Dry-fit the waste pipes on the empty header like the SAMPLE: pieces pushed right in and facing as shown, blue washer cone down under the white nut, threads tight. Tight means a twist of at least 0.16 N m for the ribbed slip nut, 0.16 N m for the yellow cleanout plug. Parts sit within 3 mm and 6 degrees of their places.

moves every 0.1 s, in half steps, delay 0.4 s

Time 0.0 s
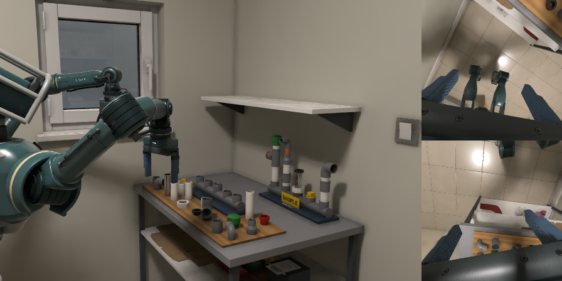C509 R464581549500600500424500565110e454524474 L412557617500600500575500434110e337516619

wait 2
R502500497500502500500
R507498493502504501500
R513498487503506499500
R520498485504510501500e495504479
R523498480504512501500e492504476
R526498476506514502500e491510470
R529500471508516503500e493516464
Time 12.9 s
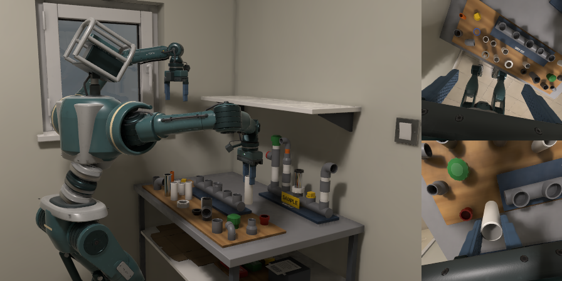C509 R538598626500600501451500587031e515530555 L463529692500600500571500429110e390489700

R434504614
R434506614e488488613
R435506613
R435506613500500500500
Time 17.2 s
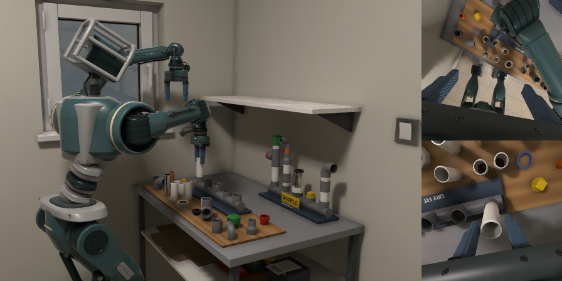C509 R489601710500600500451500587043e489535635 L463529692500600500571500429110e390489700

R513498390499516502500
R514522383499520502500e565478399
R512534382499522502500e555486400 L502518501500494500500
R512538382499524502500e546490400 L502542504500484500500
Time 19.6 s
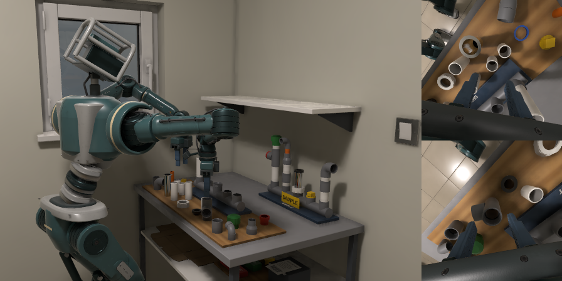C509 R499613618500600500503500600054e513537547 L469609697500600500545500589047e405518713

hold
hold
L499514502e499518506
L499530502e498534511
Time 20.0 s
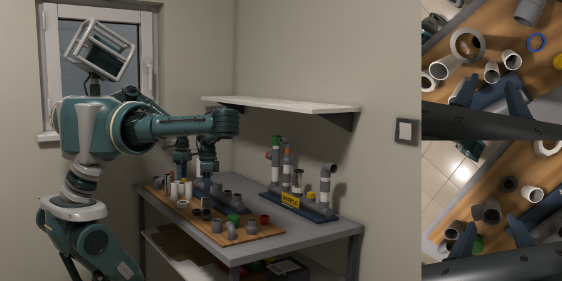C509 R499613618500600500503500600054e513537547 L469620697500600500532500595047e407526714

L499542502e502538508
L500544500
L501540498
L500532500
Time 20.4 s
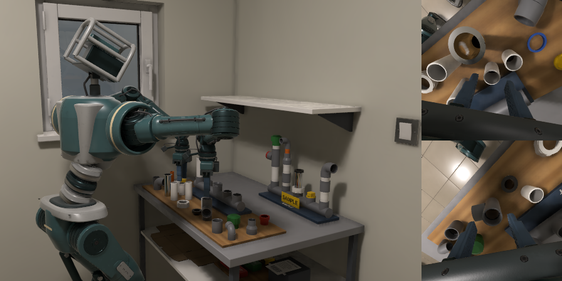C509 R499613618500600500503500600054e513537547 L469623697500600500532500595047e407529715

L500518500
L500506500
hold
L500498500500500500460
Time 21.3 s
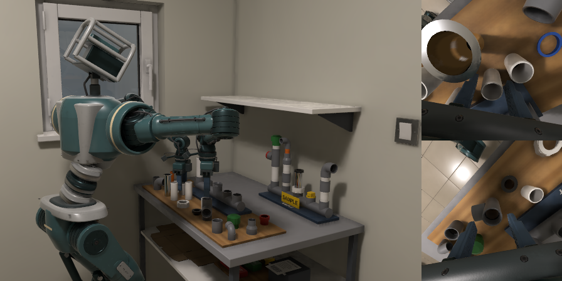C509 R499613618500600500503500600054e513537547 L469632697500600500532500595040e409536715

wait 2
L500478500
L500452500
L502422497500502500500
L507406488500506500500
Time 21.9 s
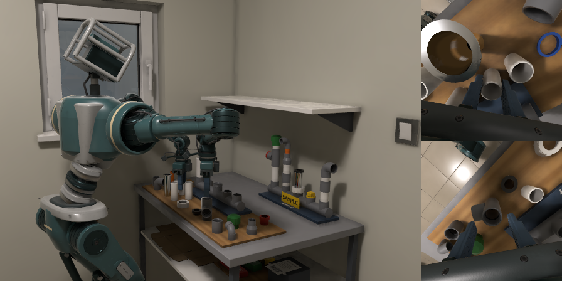C509 R499613618500600500503500600054e513537547 L469632697500600500532500595031e409536715

L518406469500512500500
L533422454500514500500
L563450455499516502500
L590476471499516502500
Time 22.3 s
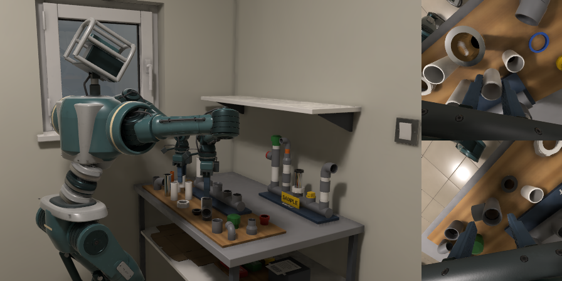C509 R499613618500600500503500600054e513537547 L470617696500600501534499594031e406527715

L602494494500516500500
L601498512501514498500
L580508518501508498500
L552516514501504498500
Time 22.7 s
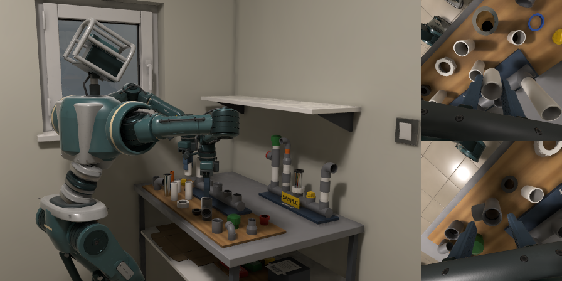C509 R499613618500600500503500600054e513537547 L479606688500600500543500590031e410524711

L527512509
hold
hold
L499502502
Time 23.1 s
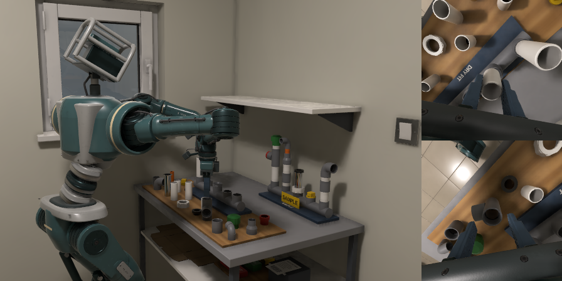C509 R499613618500600500503500600054e513537547 L499607690499600500551500586031e426536696

hold
hold
L500510500
L498522499
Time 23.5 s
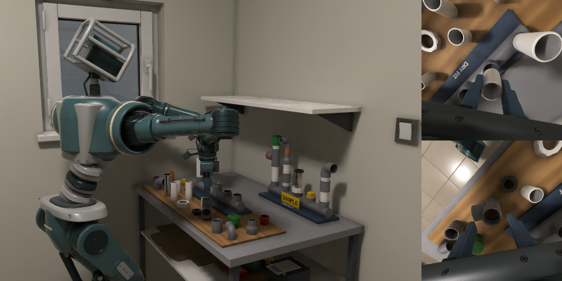C509 R499613618500600500503500600054e513537547 L500607690500600500551500586031e426537695

L498530499
L499532502498500499500
L500532500
L500532500
L500526500
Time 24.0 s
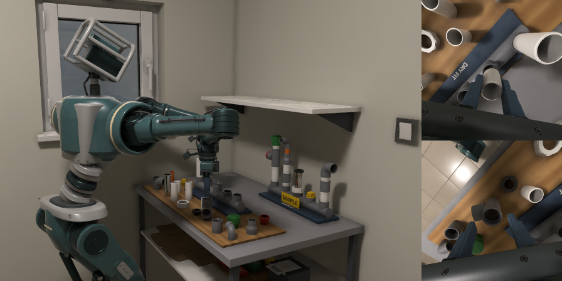C509 R499613618500600500503500600054e513537547 L500611690500600500551500586031e426539695

L500520500
L500512500
hold
hold
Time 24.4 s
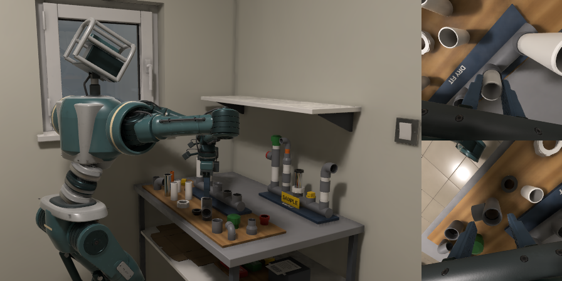C509 R499613618500600500503500600054e513537547 L500617690501600499551500586031e427543695

L502502501
hold
hold
hold
L500500500
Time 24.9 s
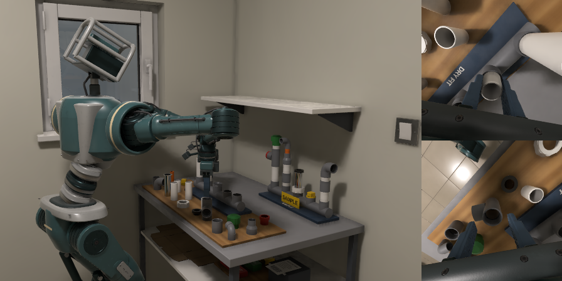C509 R499613618500600500503500600054e513537547 L500618690501600499551500586031e427544694

hold
hold
hold
L500500500500500500512
hold
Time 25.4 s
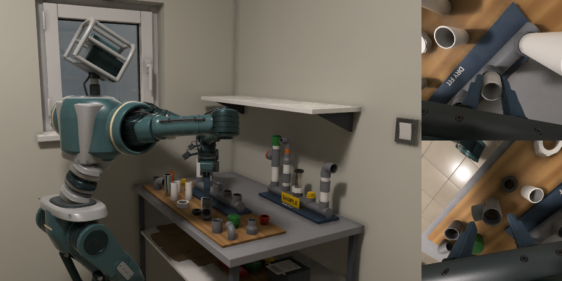C509 R499613618500600500503500600054e513537547 L500618690500600499551500586031e427544694

hold
hold
hold
R502512501 L500486500
R502532501500498500500e504520505 L500462500
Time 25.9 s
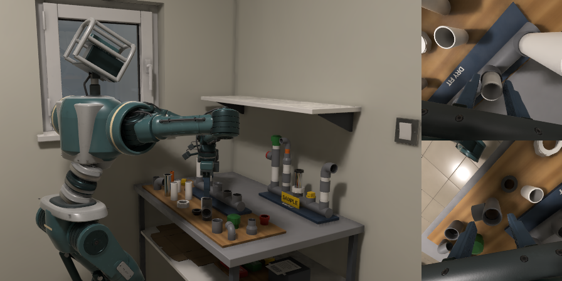C509 R499613618500600500503500600054e513537547 L500618690501600499551500586043e427544695

R502546501500496500500e506524506 L492428498500502500500
R500546500500498500460 L477402492500506500504
R500532500500500500460 L453416482500512500500
R500514500500500500460 L423456474499518502500
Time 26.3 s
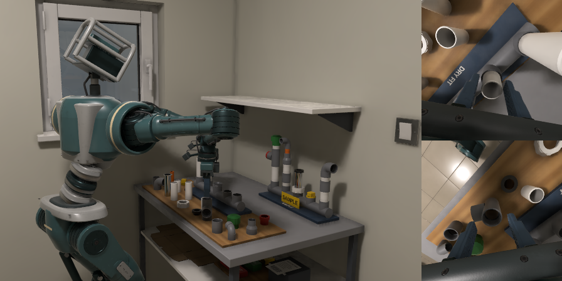C509 R499615618500600500503500600054e513537547 L500616690501600499551500586043e427543695

R500504500500500500461 L404492466499524502500
R500502500 L395514463499528502500
L387528460501532503500
L385534459501536503500
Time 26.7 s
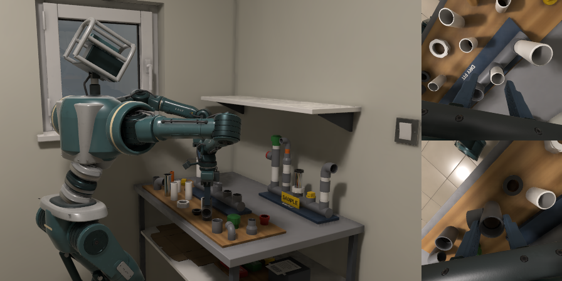C509 R499623618500600500502500600038e514541549 L493599688501600500556500583047e421530700

L385534459499536502500e454482529
L387534460499534502500
L385534459499532502500
L386536458499530502500
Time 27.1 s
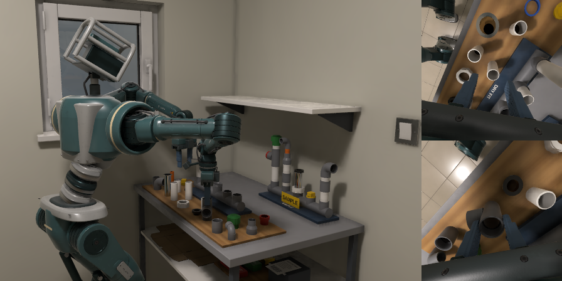C509 R499623618500600500502500600038e514541549 L467603679501600501575499566047e406521713

L395538463499526502500
L417538471499516502500
L445534480499508502500
L474520490
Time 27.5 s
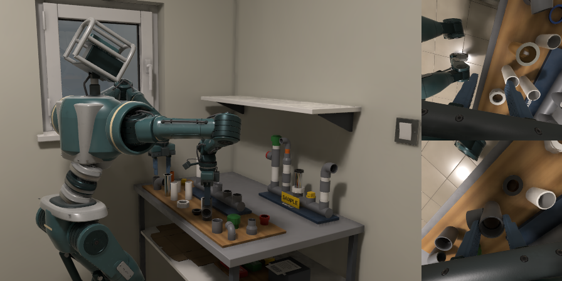C509 R499623618500600500502500600038e514541549 L446609672501600501587499549047e399519717

L492506498
hold
hold
R499476502
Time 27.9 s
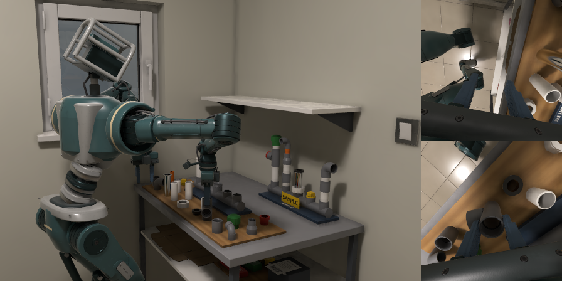C509 R499623618500600500502500600038e514541549 L430617666500600500592499539047e397521720

R499450506500504500500
R497428526500520500500
R495422545500538500500
R492430562500552500500 L500500500
R490444570500558500500e513462570
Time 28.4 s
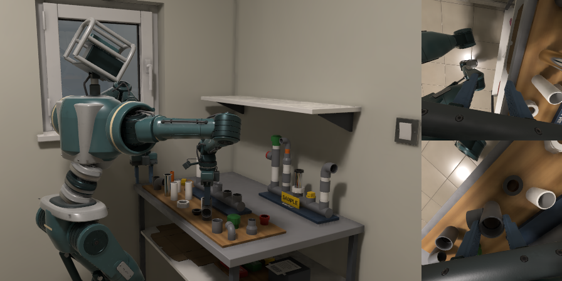C509 R499620618500600500502500600038e514540548 L430617666500600500592500539047e397521720

R489456575500562500500e509462577 Le502494497
R489464575500564500500e507466573
R490468573502566501500
R489470572502568501500
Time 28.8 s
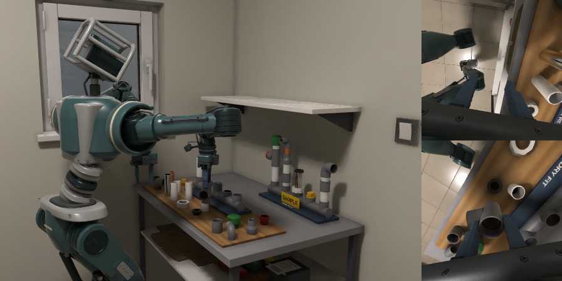C509 R498606626500600500526500597038e516535555 L430617666500600500592500539047e397521720

R490472570500568500500
R491474568500568500500
R491472568500570500500
R491472568500570500500e483474566
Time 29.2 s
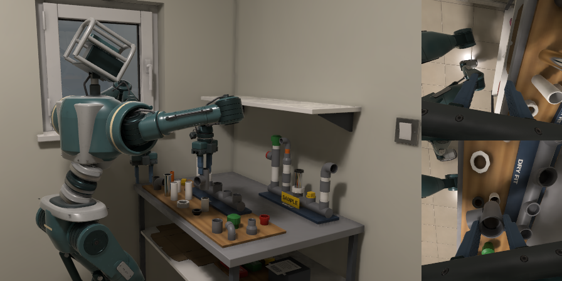C509 R495597644500600500571500570038e517527575 L430617666500600500592500539047e397520719

R491472568501570498500
R491472568501570498500
R491472568500568500500
R491472571500568500500
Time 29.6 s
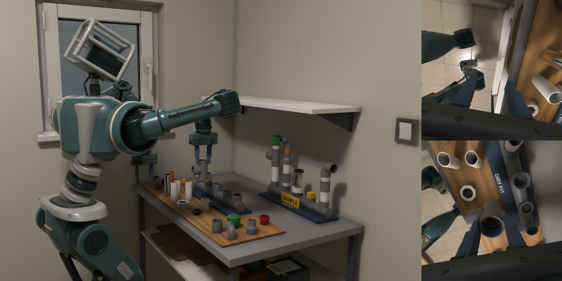C509 R493592659499600500596501526038e514523589 L430617666500600500592500539047e397520719

R490472573500568500500
R489470575500566500500
R488468576502564501500
R488468581503562499500
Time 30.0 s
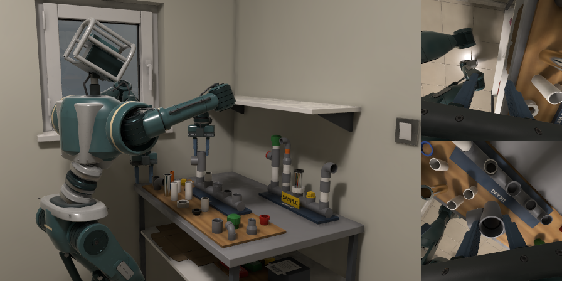C509 R491587671500600500598500482038e511520599 L430617666500600500592500539047e397520719

R489470584501556498500
R488472585500550500500
R489484575500534500500
R492496558500518500500
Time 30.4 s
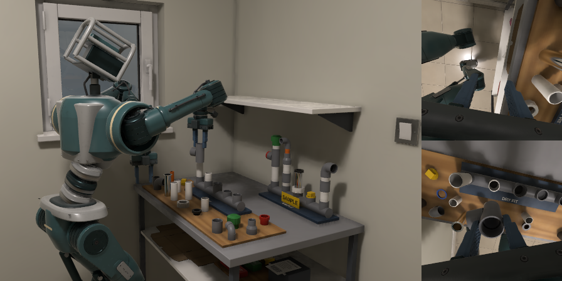C509 R489579689499600500575500433038e500517617 L430617666500600500592500539047e397520719

R498500531501508498500
hold
hold
R500500500
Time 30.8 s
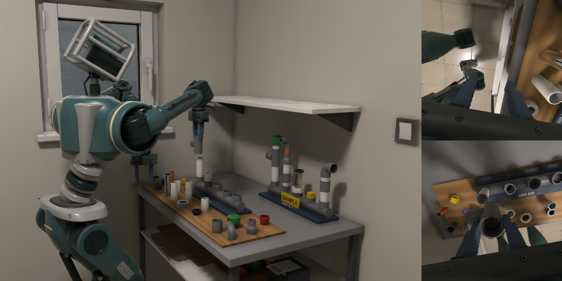C509 R486575704499600500552500414038e491518629 L430617666500600500592500539047e397520719

R500502500
R505508503
R510516506500498500500
R510522506
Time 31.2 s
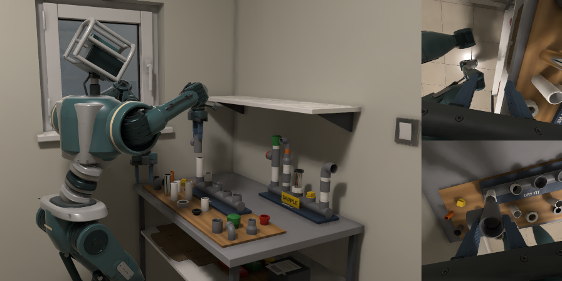C509 R486575708500600500549500413038e487520633 L430617666500600500592500539047e397520719

R510524506
R505524503
R502524501
R500524500
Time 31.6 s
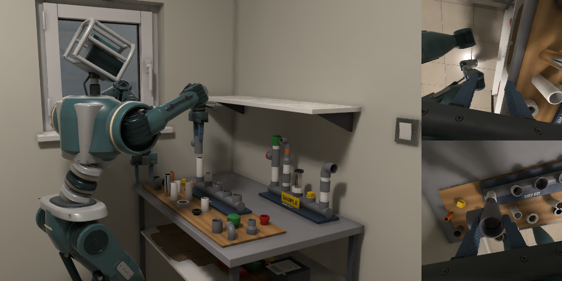C509 R487577709500600500549500413038e487522634 L430617666500600500592500539047e397520719

R500526500
R500526500
R500522500
hold
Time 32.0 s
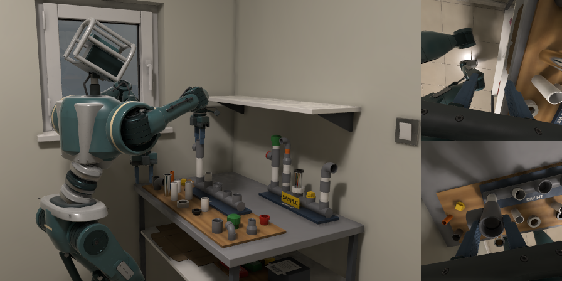C509 R488582710500600500550500413038e487525634 L430617666500600500592500539047e397520719

R500506500
hold
hold
hold
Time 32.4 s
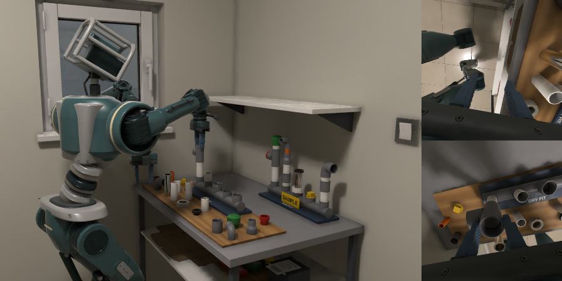C509 R488587710500600500550500413038e488526635 L430617666500600500592500539047e397520719

Le505478487
Re497496501 Le514458471
Le516448463
Le512460470
hold
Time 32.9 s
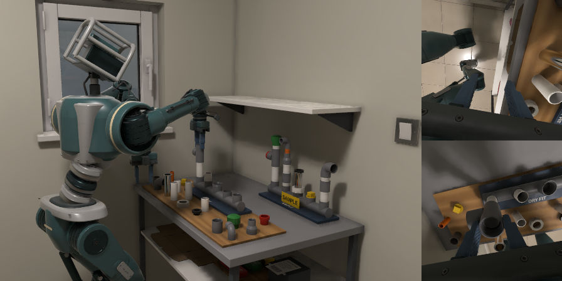C509 R488587710500600500550500413038e488527635 L430617666500600500592500539047e397518718

hold
hold
R500500500 L502500501
hold
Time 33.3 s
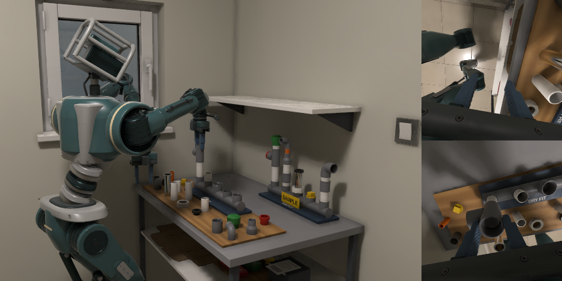C509 R488587710500600500550500413038e487526635 L430617666500600501592500539047e400511713

hold
hold
R500500500500500500512
hold
hold
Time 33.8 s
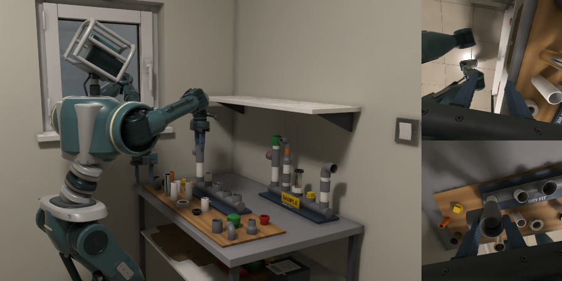C509 R488587710500600500550500413038e487526635 L430617666500600500592500539047e400511713

hold
R500496500 L502496504
R500474500 L512478516
R502452492500498500497 L527462534
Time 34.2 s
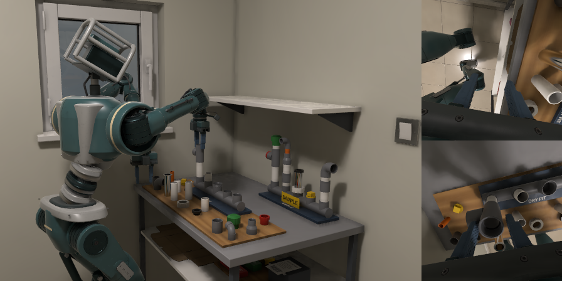C509 R488587710500600500550500413050e487526635 L430617666500600500592500539047e400511713

R512442463500490500500 L549458563
R525450432500482500500 L570464586
R537484408500474500500 L579474599
R540520398500466500500 L582480602e495524516
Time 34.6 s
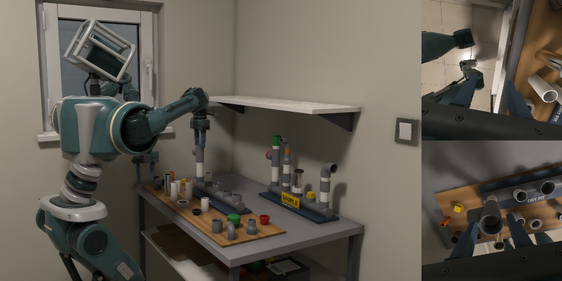C509 R489582709500600500550500413047e487523634 L433613670500600500592500539047e396509714

R541542397499462502500 L581484604e508526509
R537548399499462502500 L578488598e519528504
R536554401497462501500 L563500580
R535560407498464499500 L543508554
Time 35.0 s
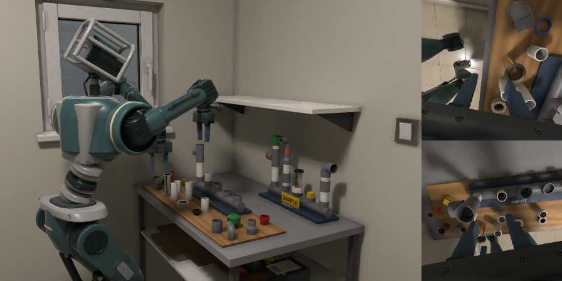C509 R495578692501600501565500424047e501517616 L449606689500600500592500539047e391513719

R532574417500468500500 L521508528
R526582430499472502500
R517578454499480502500e515530470
R507562479500490500500
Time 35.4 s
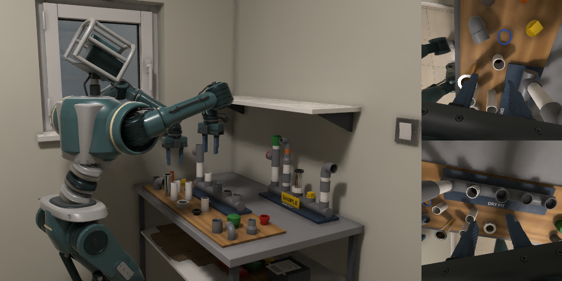C509 R502587674500600500581500442047e509519602 L461605705500600500592500539047e394518720

R501536494
R501512498
R500500500500500500500
hold
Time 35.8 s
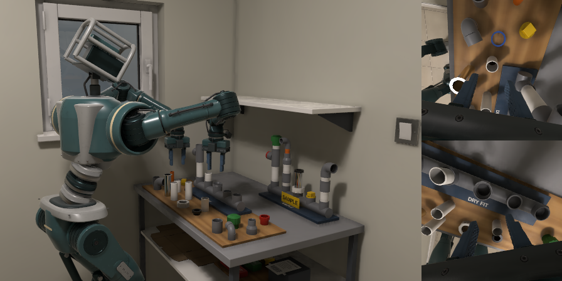C509 R507603661500600500591501457047e515526589 L463606707500600500592500539047e395520720

L502504501
L502520501
L502536501
L500548500
L500554500
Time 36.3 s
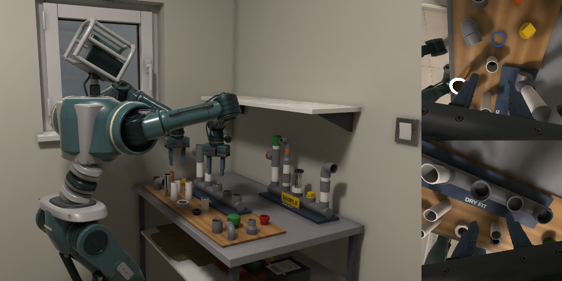C509 R507606661500600500591500458047e516528589 L463606707500600500592500539047e395520720

L500556500
L500556500e508542507
L500554500e508546507
L499554502
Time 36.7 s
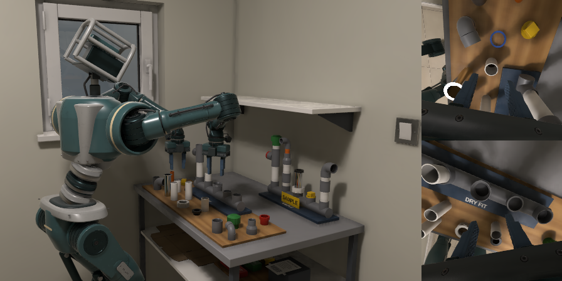C509 R507606661500600500591500458047e516528589 L463612707500600500592500539047e397523720

L500548500
L500538500
L500520500
hold
